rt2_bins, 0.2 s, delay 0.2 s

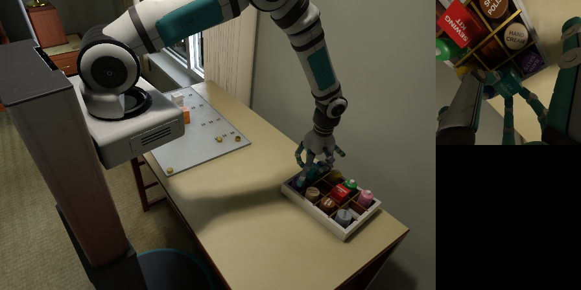R 583 -229 99, -1 1 -100, 1 100 1, 42, tips 0 -30 148, 112 -37 129, 16 24 148, -16 24 148, -116 -38 126. Base. Camera -123 -594 799, 48 60 -64, 78 -62 0

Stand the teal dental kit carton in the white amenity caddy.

0 128 128 127 128 128 128 211 128 128 128 128 128 128 128 128 128 128 128 128 128 128 128 128 128 128
